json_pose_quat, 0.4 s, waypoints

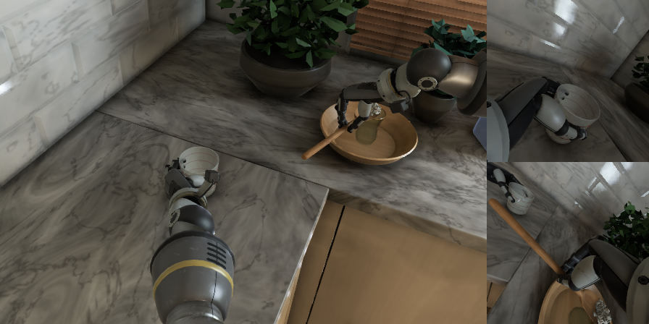R 539 -501 121, 10 2 -99, 97 -22 9, 5, tips 14 26 104, 17 44 106, 2 43 105, -12 56 103, -24 62 92. L 782 -303 53, -8 -91 -40, -100 9 -1, 69, tips 13 1 105, 17 -81 105, 4 -80 105, -10 -77 102, -23 -77 91. Camera 478 251 657, 26 -69 -67, -92 -40 5
{"right": {"position": [0.539, -0.501, 0.121], "rotation": [0.024, 0.779, 0.626, 0.044], "gripper": 0.005, "thumb": [0.014, 0.026, 0.104], "index": [0.017, 0.044, 0.106], "middle": [0.002, 0.043, 0.105], "ring": [-0.012, 0.056, 0.103], "little": [-0.024, 0.062, 0.092]}, "left": {"position": [0.782, -0.303, 0.053], "rotation": [0.405, 0.562, -0.618, 0.372], "gripper": 0.069, "thumb": [0.013, 0.001, 0.105], "index": [0.017, -0.081, 0.105], "middle": [0.004, -0.080, 0.105], "ring": [-0.010, -0.077, 0.102], "little": [-0.023, -0.077, 0.091]}}

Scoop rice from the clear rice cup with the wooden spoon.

{"right": {"position": [0.538, -0.506, 0.139], "rotation": [-0.028, 0.776, 0.618, 0.124], "gripper": 0.000, "thumb": [0.016, 0.055, 0.091], "index": [0.016, 0.025, 0.096], "middle": [0.004, 0.034, 0.100], "ring": [-0.011, 0.056, 0.103], "little": [-0.023, 0.062, 0.092]}, "left": {"position": [0.782, -0.303, 0.052], "gripper": 0.054, "thumb": [0.011, -0.015, 0.105], "index": [0.017, -0.070, 0.106], "middle": [0.004, -0.078, 0.105], "ring": [-0.010, -0.074, 0.102], "little": [-0.023, -0.078, 0.091]}}
